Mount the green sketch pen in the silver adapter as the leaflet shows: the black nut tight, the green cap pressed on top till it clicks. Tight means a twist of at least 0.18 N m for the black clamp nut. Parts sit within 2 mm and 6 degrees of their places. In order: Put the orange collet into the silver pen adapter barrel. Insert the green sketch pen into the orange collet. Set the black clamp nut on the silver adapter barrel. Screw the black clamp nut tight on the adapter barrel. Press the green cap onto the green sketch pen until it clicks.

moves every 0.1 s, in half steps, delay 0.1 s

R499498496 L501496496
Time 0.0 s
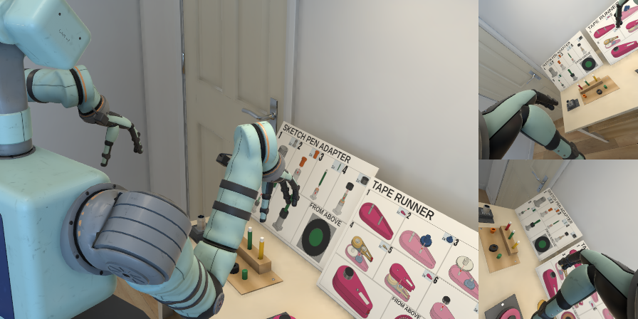C523 R520645527500600500562500578080t513490603i518589604m503590605e482657468 L436628557500600500438500422081t513510603i518411604m503410605e352593566

Re511502495
R501496498e526502490
R501496498e530502487
Re519502492
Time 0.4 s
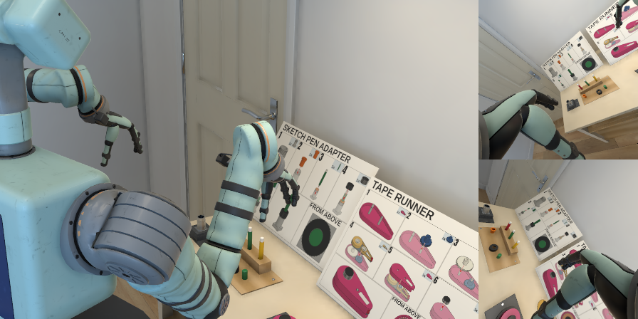C523 R520645527500600500562500578080t513490603i518589604m503590605e484657467 L436628557500600500438500422081t513510603i518411604m503410605e352593566

L500498498
hold
hold
hold
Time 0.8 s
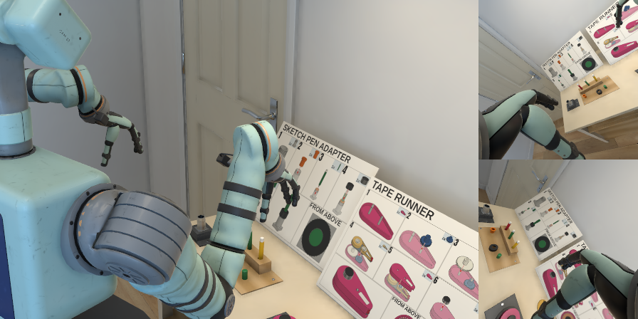C523 R520645527500600500562500578080t513490603i518589604m503590605e487657466 L436628557500600500438500422081t513510603i518411604m503410605e352593566

B500500499
B500500489
B500500471
B500500456
B500500449
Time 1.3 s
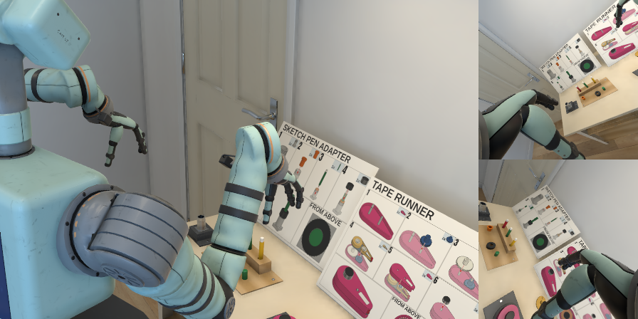C523 R523645523500600500565500576080t513490603i518589604m503590605e487657464 L440628556500600500435500424081t513510603i518411604m503410605e357593568

B500500453
B500500466
B500500484
hold
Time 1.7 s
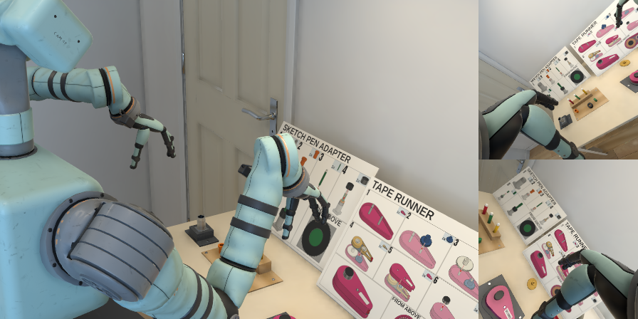C523 R532646508500600500575500566080t513490603i518589604m503590605e488657454 L455628552500600500425500434081t513510603i518411604m503410605e373593575

hold
hold
hold
hold
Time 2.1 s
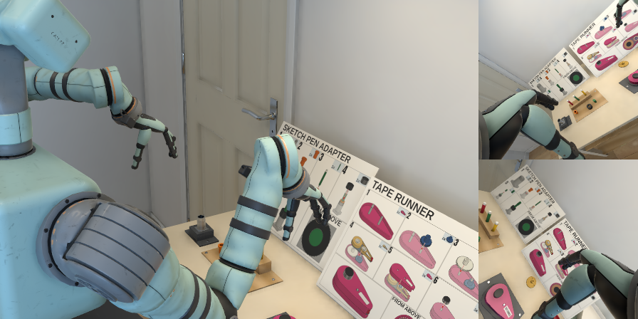C523 R532645507500600500575500566080t513490603i518589604m503590605e488657454 L455628552500600500425500434081t513510603i518411604m503410605e374593575

hold
hold
hold
R500502498e514506491 L500502498
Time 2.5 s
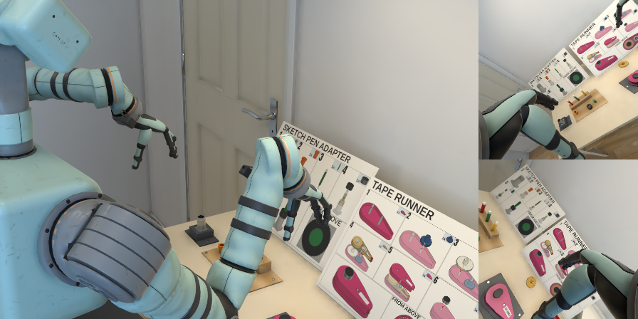C523 R532645507500600500575500566080t513490603i518589604m503590605e488657454 L455628552500600500425500434081t513510603i518411604m503410605e374593575

R500518498e538520477 L501516498e498496500
R503536495e554536467 L501534498e498500500
R503546495e563542463 L501544498e499516502
R501548498e567538462 L501546498e501526504
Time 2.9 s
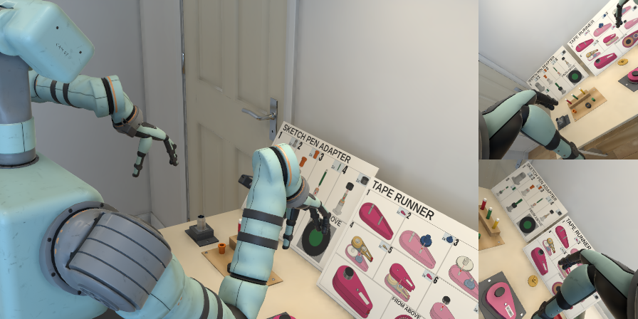C523 R532652507500600499575500566080t513490603i518589604m503590605e495662449 L455634552500600500425500434081t513510603i518411604m503410605e374593575

R500542498e567530464 L500542498e501528504
R499530496e562522475 L497532497e503526503
R499512496e536518496 L497514495e505534505
Re512506506 Le505528505
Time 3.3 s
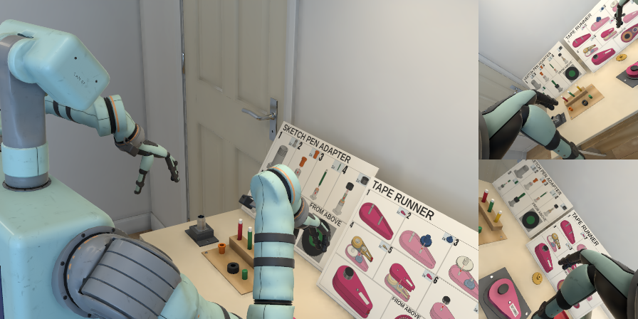C523 R533661507500600499575500566080t513490603i518589604m503590605e509669441 L455643552500600500425500434081t513510603i518411604m503410605e374599576

R497492497 L497494497
L497496497
hold
hold
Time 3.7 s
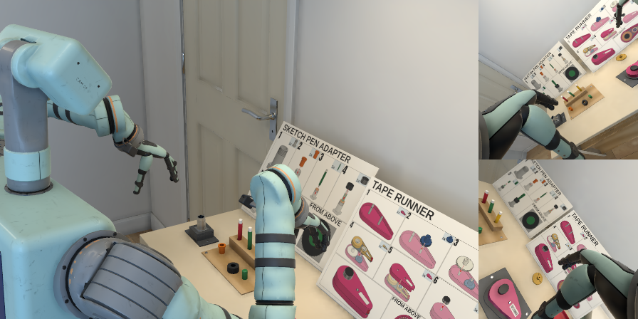C523 R532660507500600500575500566080t513490603i518589604m503590605e510670442 L455643552500600500425500434081t513510603i518411604m503410605e374602577

L511514512500510500500t500495501i500505501m500506500
L520532526500520500500t500489501i500511501m500511500
L529544538500528500500t500489501i500512501m500512500
L533552546500534500500t500488500i500511500m500512500
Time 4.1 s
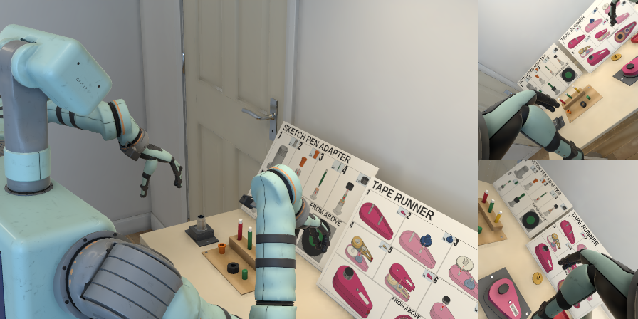C523 R533660507500600500575500566080t513490603i518589604m503590605e510670442 L458648556500600499419499442071t513503605i518419606m503418605e373606577

L536556549502538500500t500489500i500511500m500512500
L536558549501538498500t500489500i500511500m500512500
L538558549501538498500t500488500i500511500m500512500
L538558549501538498500t500495500i500502500m500501500
